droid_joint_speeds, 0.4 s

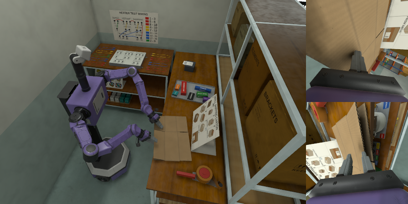R joints 93 55 72 114 -127 -64 6, 607 -197 70, 75 4 -66, -66 -4 -75, 30. L joints 106 11 47 88 -133 -32 13, 643 -20 26, 68 -35 -65, 57 -30 76, 0. Torso joints 780. Base. Camera 721 -923 1276, -11 68 -72, 99 15 -1

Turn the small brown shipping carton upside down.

[-0.16, 0.03, -0.03, -0.20, -0.64, 0.66, 0.02, 0.68, 0.00, 0.00, 0.00, 0.00, 0.00, 0.00, 0.00, 1.00, 0.000, 0.000, 0.000, 0.002]
